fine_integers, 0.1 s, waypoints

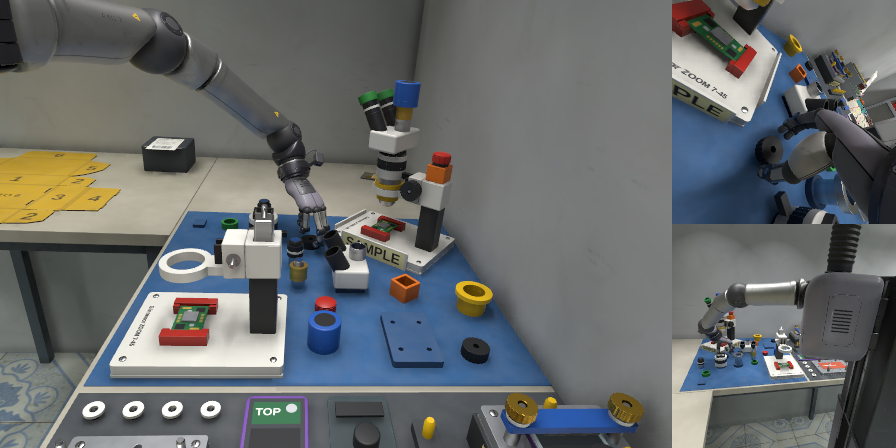R 494 -389 25, 0 0 -100, -67 -74 0, 51, tips 13 8 105, 20 71 105, 5 71 105, -8 34 56. Base. Camera -266 -606 413, 89 19 -42, 24 -97 7
49429,-38928,2539,29318,-11221,-52,5072,1259,768,10467,1989,7093,10542,523,7107,10522,-836,3379,5603,0,0,0

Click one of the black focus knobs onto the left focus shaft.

49412,-38968,1431,29322,-11224,-38,1831,1263,2063,10474,1991,5953,10541,522,6064,10532,-838,3379,5555,4,-2,1
